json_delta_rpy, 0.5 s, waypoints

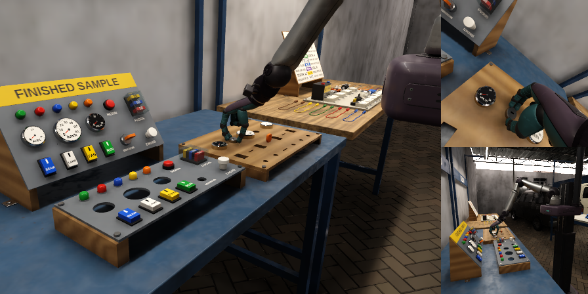R 594 -170 15, 3 0 -100, 100 0 3, 23, tips 15 27 124, 23 64 125, 7 65 125, -10 40 65, -21 39 59. Base. Camera 58 682 335, 53 -78 -33, -82 -57 4

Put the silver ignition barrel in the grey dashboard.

{"arm": {"position": {"x": -0.4, "y": 0.5, "z": 12.1}, "grip": 0.07, "thumb": {"thumb_x": 0.1, "thumb_y": 10.0, "thumb_z": -2.0}, "index": {"index_x": -0.7, "index_y": -5.7, "index_z": -1.7}, "middle": {"middle_x": -0.5, "middle_y": -3.9, "middle_z": -0.9}, "ring": {"ring_x": 0.0, "ring_y": 0.3, "ring_z": -4.3}, "little": {"little_x": 1.1, "little_y": 1.0, "little_z": -4.3}}, "base": {"forward": -0.5, "left": 0.4, "turn_left": 0.0}}
